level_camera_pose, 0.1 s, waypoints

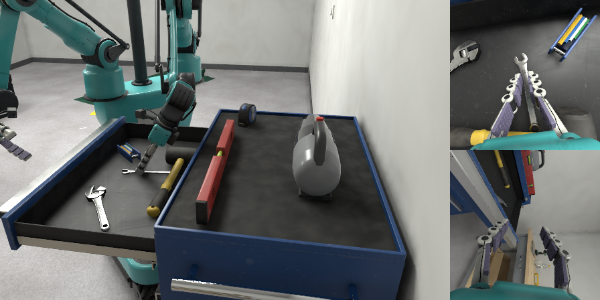R -536 410 879, 82 16 -54, -7 -92 -39, 71. L -253 544 1009, -51 86 3, 6 0 100, 13. Camera 568, 0 44 90, 100 1 0
R366603470582516446493408461071 L437636502449586503506500600013

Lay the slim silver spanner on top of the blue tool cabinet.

L430629503449586499497500600000
